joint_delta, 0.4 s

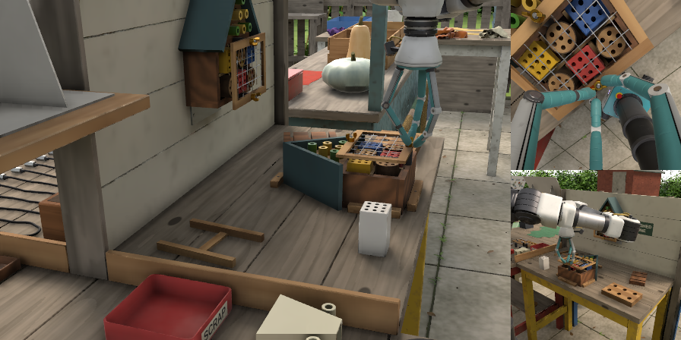R joints 54 68 -56 131 -100 98 65, 329 -237 976, 0 0 -100, -99 13 0, 16, tips 0 -7 198, 24 1 201, -10 6 199. Torso joints 421. Base. Camera 738 821 1310, -9 -94 -34, -99 10 -2

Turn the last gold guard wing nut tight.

R499501500499500498501524t500479502i503508499m485508501
